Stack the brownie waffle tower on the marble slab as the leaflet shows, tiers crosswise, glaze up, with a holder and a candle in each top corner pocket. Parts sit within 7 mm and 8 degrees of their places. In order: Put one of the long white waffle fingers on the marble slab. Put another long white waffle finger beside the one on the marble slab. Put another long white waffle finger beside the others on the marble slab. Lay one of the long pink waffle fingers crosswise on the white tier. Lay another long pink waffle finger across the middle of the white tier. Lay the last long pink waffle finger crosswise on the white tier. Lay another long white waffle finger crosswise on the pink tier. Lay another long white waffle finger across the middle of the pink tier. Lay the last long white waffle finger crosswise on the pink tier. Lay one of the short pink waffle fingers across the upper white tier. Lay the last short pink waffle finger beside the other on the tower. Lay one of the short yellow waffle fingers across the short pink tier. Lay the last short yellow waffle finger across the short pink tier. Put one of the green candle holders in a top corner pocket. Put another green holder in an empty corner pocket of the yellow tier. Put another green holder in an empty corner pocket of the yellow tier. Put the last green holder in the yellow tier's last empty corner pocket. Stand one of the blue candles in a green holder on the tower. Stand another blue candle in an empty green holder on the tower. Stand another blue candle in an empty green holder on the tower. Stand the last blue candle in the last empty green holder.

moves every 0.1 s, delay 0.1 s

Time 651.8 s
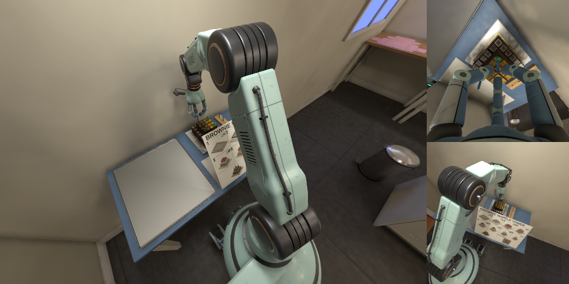C553 R479624393499600500561500579016t500484646i514508646m486508646e513529321

R526493520499483500500
R537500529499476500500
R542503533500473499500
R543508533501471500500
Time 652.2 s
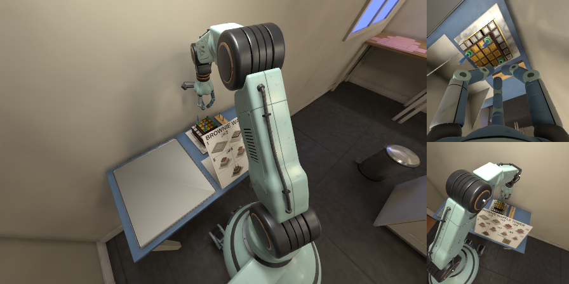C553 R492621403499600499536501593016t500484646i514508646m486508646e518530324

R542514531500470500500
R539524529500470500500
R533534526501471500500
R526543520501471500500
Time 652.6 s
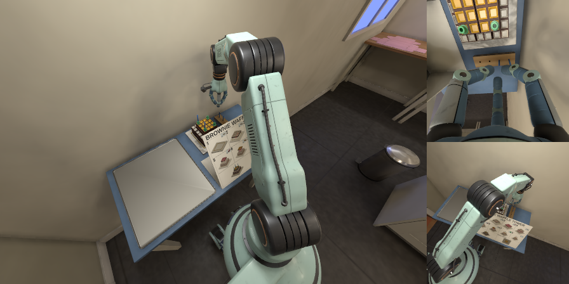C553 R509629416499600499492501600016t500484646i514508646m486508646e524538334

R519546514501472499500
R511541508501476499500
R504531503501483500500
R501516501500491500500
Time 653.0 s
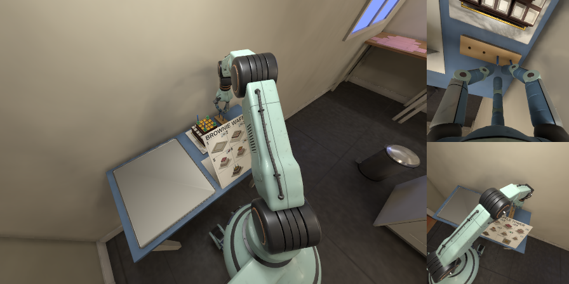C553 R516647422500600500455500589016t500484646i514508646m486508646e527549342

hold
hold
hold
R500505499
R500511498
